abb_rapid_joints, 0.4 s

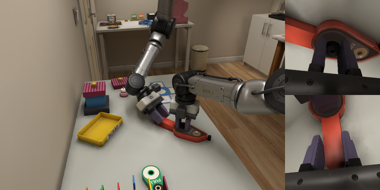R joints -32 23 -9 97 76 -65 72, 148 -186 36, -3 80 -60, 100 3 0, 31. L joints 32 0 -113 89 30 -78 -57, 141 -97 40, 0 0 -100, -25 97 0, 22. Torso joints 654. Base. Camera 703 209 519, -65 -58 -49, -65 76 -3
T_ROB_R: MoveAbsJ [-31.5,23.2,-9.4,96.8,76.0,-65.2,72.0], vmax, fine, tool0;
T_ROB_R: g_MoveTo 31.2;
T_ROB_L: MoveAbsJ [32.1,-0.1,-112.6,89.4,30.2,-77.5,-56.5], vmax, fine, tool0;
T_ROB_L: g_MoveTo 22.5;
Set_torso [653.6];
Set_base [0.0,0.0,0.0];

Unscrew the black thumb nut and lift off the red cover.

T_ROB_R: MoveAbsJ [-31.6,23.1,-9.3,96.8,76.0,-65.1,71.9], vmax, fine, tool0;
T_ROB_R: g_MoveTo 0.2;
T_ROB_L: MoveAbsJ [20.0,3.2,-97.7,89.4,19.3,-83.6,-18.1], vmax, fine, tool0;
T_ROB_L: g_MoveTo 0.0;
